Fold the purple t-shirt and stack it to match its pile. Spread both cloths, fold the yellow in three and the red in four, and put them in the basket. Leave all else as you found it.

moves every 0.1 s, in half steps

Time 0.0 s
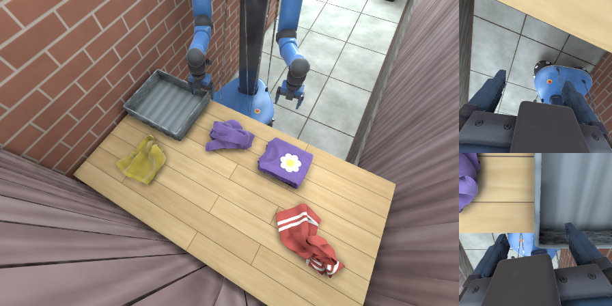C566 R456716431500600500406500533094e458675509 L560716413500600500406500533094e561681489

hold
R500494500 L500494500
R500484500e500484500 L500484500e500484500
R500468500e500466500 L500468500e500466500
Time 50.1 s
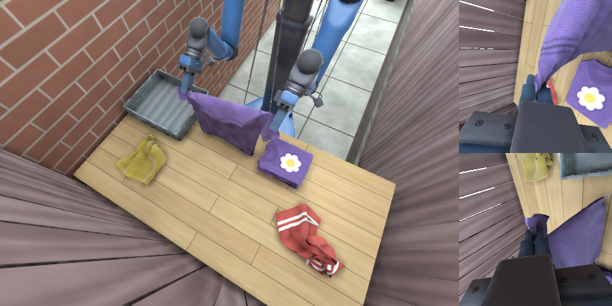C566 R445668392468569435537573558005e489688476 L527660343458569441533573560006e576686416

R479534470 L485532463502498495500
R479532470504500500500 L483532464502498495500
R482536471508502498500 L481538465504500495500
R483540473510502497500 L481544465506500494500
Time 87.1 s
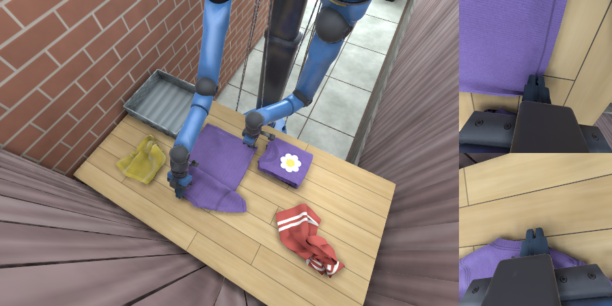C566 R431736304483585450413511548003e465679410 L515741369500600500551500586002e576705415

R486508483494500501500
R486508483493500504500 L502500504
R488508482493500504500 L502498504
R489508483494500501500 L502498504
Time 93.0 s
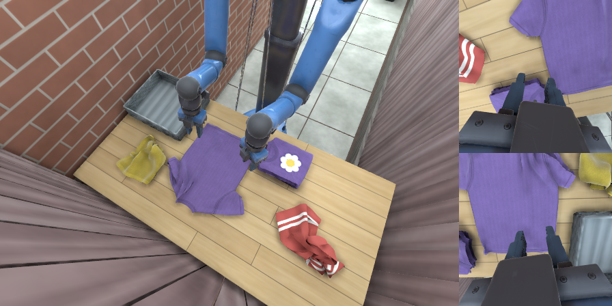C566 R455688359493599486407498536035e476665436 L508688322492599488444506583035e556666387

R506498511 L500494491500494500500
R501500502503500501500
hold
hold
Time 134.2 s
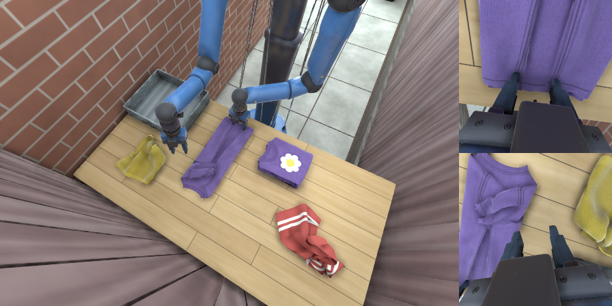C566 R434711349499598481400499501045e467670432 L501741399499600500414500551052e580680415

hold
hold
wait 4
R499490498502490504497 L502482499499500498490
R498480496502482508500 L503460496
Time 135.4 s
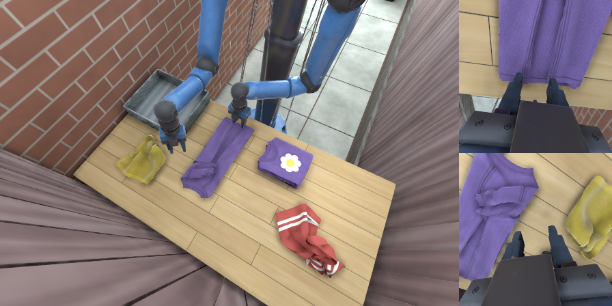C566 R434705347496598483402492480042e466668429 L500728393500600497418501557042e578680415

R498486492503482505500 L486456423488534499500
R500484491503482505500 L485456422489534501500
R500484491502482504500 L486456423488534502500
R501484493502482504500 L486454423487534500500
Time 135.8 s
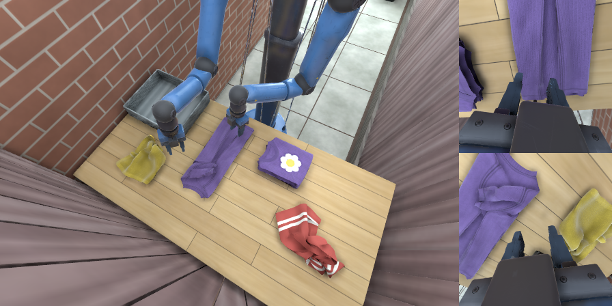C566 R433702345495599484406490467042e466666426 L497718376497599489436506576042e571680413

R501484493503482505500 L486454423487534500500
R500484491501480506500 L486454423488534502500
R500486491503480505500 L486454423488534502500
R500486491503482505500 L484454424488534502500
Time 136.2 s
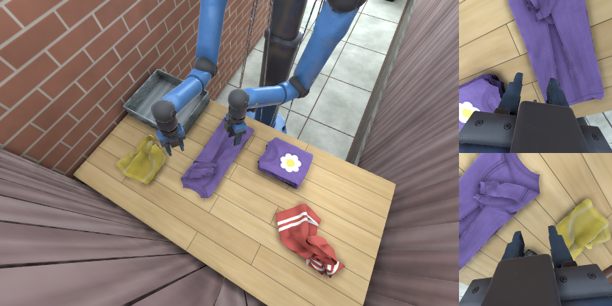C566 R433698344493599485413487453042e465665424 L494708359491598482457513590042e564679408

R500484491503482505500 L484456424487534500500
R501484493502482504500 L485458426488532499500
R501488493502482504500 L480468438494532497500
R501492493502482504500 L474478448497534495500
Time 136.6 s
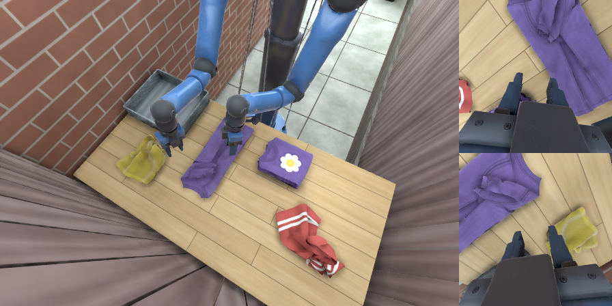C566 R433696342492599486420485443042e465663421 L490700345488597478478519596042e556676400

R501492493502482504500 L472484452498534492500
R502492492501482502500 L472484452498534492500
R503492494501482502500 L472484452498532492500
R503492494502482504500 L472484452498532492500
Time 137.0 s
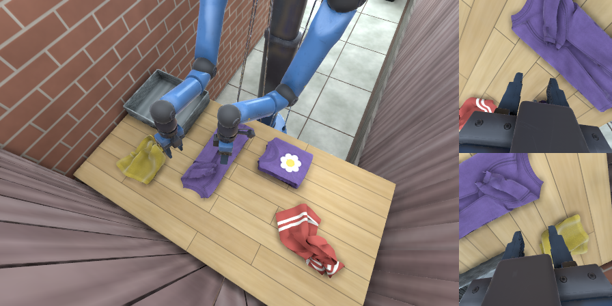C566 R434694340492599486430484431042e465662420 L483696333489597481508520598042e548672392

R502492492502482504500 L472484452501532493500
R502492492502480504500 L472484452501534493500
R502492492501480502500 L472484452498534492500
R502492492501482502500 L472484452498532492500
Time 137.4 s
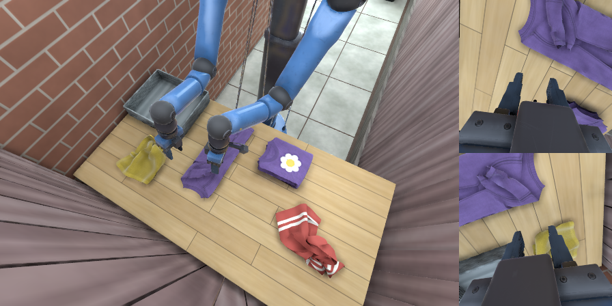C566 R434692338492599486441484421042e465661418 L477693322490598483534519592042e539665382

R502492495502482504500 L473482453498532492500
R502492495502484504500 L475484457499530494500
R503494496501490502500 L485490472500518496500
L495496491
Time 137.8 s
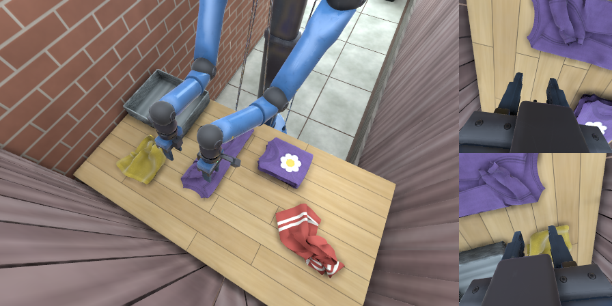C566 R434691337491599486450483415042e465660416 L472691314492599485550517585042e533658375

hold
hold
hold
hold
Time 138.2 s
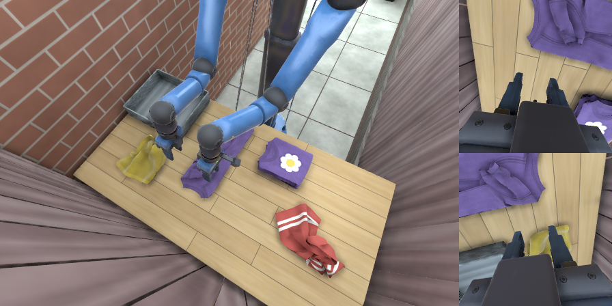C566 R435691337491599486450483415042e465660416 L472690315492598485550518585042e533658375

R498504501 L500504500
R500512500e500514500 L500512500500502500500e503514501
R500526500e500528500 L501524502e500528500
R500538500e500538500 L501538502e500540500
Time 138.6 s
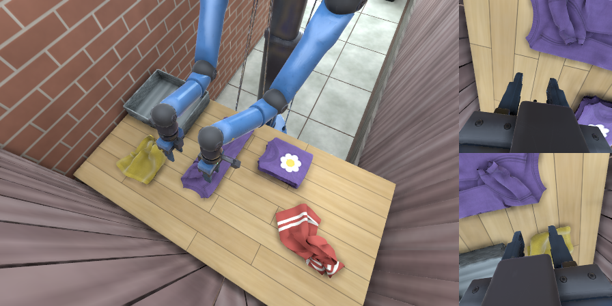C566 R434695337491599486449483415042e465663417 L472695315491598485551518584042e533661375

R500546500e501542502 L500548500e503544501
R500552500e502544504 L500554500e503544501
R500546500e501542502 L500546500e503542501
R500540500e500542500 L500538500e500540500
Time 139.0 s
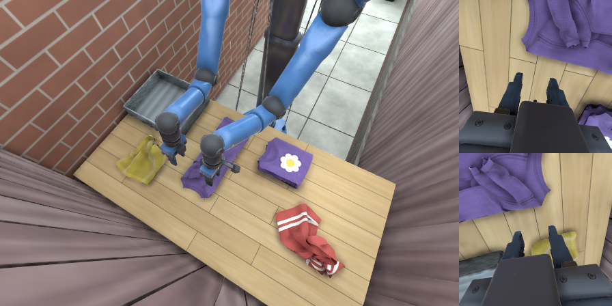C566 R434706337491599486449483415042e465672417 L472706315492598485551517585042e533671375

R501538502e500542500 L500536500e500542500
R501542502e501542502 L500540500e500542500
R500540500e500542500 L500540500e500542500
R500540500e500542500 L500542500e500542500
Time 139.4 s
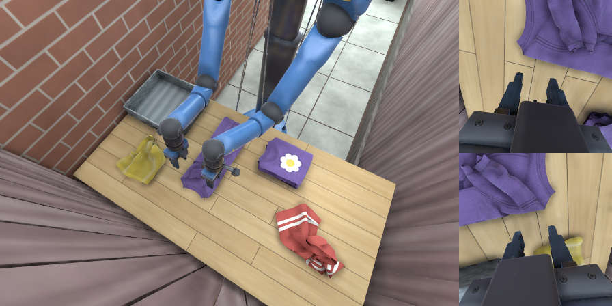C566 R434715337491599486449483415042e465682417 L472715315491598485551518584042e533680375

R500540500e500542500 L500540500e500542500
R500540500e500542500 L500540500e500542500
R500540500e500542500 L500538500e500542500
R501532502e499540498 L500532500e500540500
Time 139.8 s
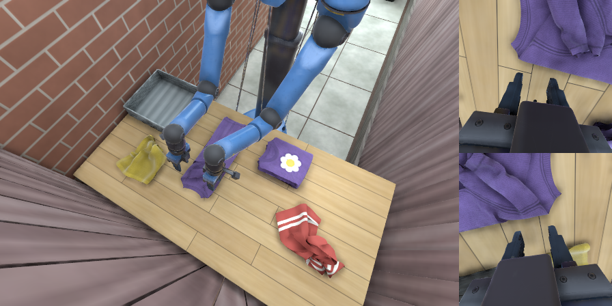C566 R434724337491599486449483415042e465691417 L472724315491598485551518584042e533689375

R501520502e499532498 L500520500e499532498
L501508502
R500500500
hold
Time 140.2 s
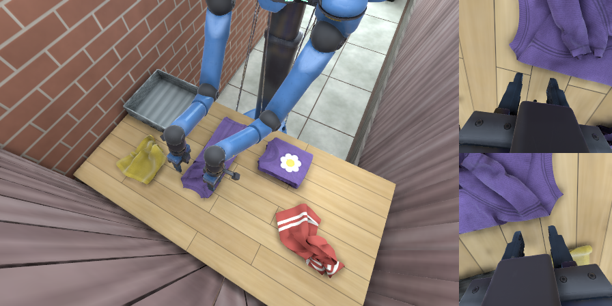C566 R434726337491599486449483415042e465695416 L472725315491598485551518584042e533693375

hold
hold
R498514480507500496500 L483516486509500495500
R497528461515500490500 L467528472516498491500
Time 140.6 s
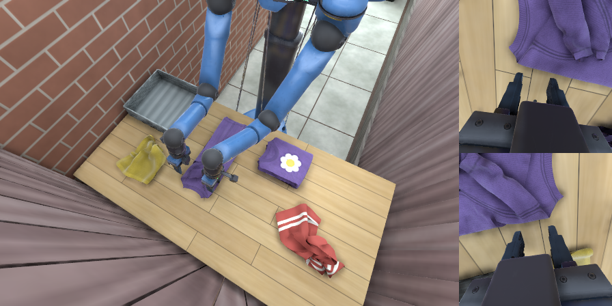C566 R434728334493599489449488415042e464693414 L470728313494599489551513585042e531691373

R497530456517500489500 L465530469518498491500
R495528462515500490500 L467528472518500491500
R497524474512500493500 L476524481512500493500
R499524489 L490524494
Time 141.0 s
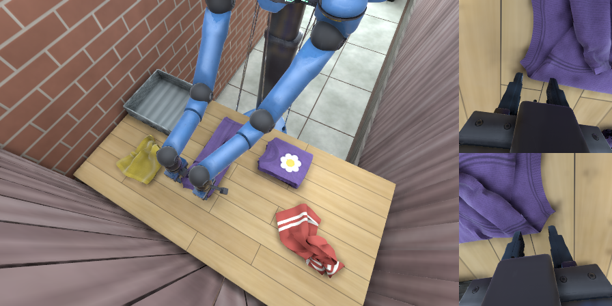C566 R433734327500600501449501414042e460680403 L463734307500600500551500586042e522675363

R502526499 L501528502
R501526502 L501528502
R500522500 L500522500
L499510498
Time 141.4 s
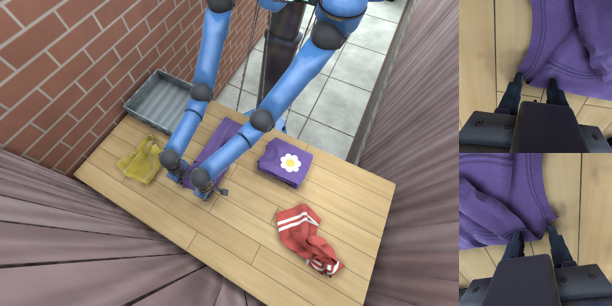C566 R433739327500600500449500414042e460680402 L464739308500600500551500586042e521674363

hold
hold
R501500502
hold
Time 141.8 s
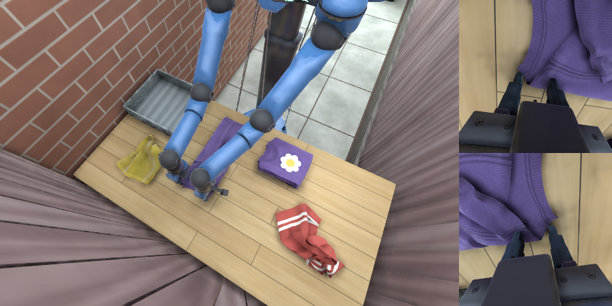C566 R433739327500600500449500414042e460680402 L464739308500600499551501586042e521674363

hold
hold
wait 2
R501502502 L501502502
R500502500500500500488 L501506502500500500488
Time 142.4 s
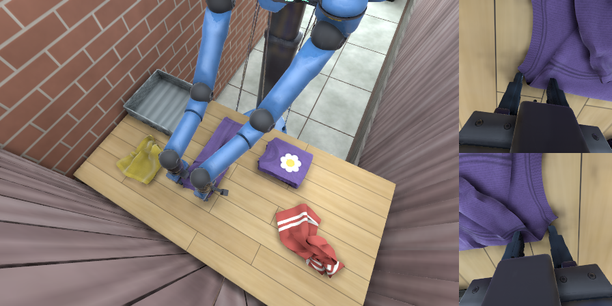C566 R433740327500600500449500414042e460680403 L464739308500600499551501586042e521675363

R500502500
L500502500
L500504500
R500500500 L500504500
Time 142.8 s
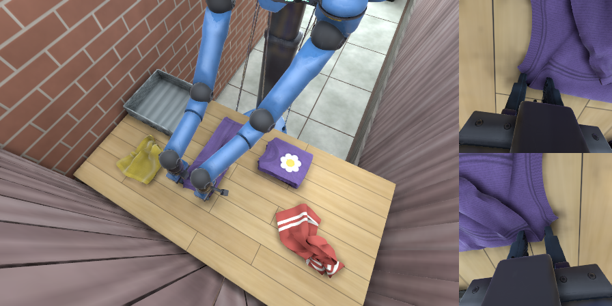C566 R433740327500600500449500414030e460680402 L464740308500600499551500586030e521674363

R500502500 L500506500
R500504500 L500506500
L500506500
R500502500 L500506500
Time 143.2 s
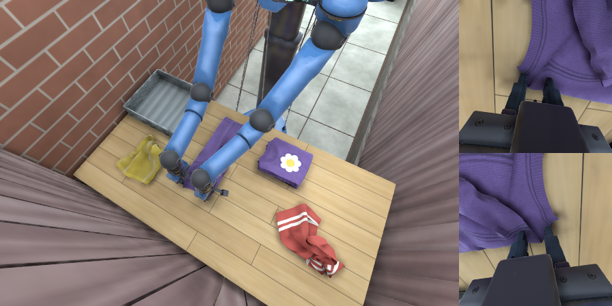C566 R433740327500600500449500414030e460680402 L463741308500600500551500586030e521674362

R500502500 L500506500
R500504500
hold
R500504500
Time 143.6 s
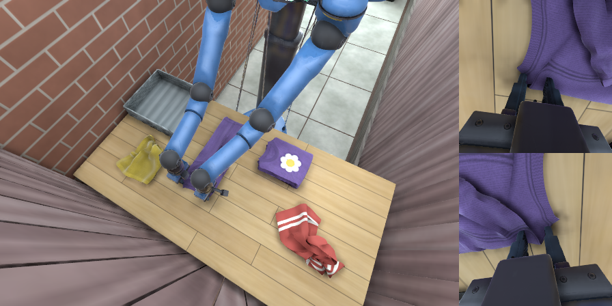C566 R433741327500600500449500414030e460680402 L463741308500600500551500586030e521674362

R500504500 L500508500
R500504500
L500506500
R499504498
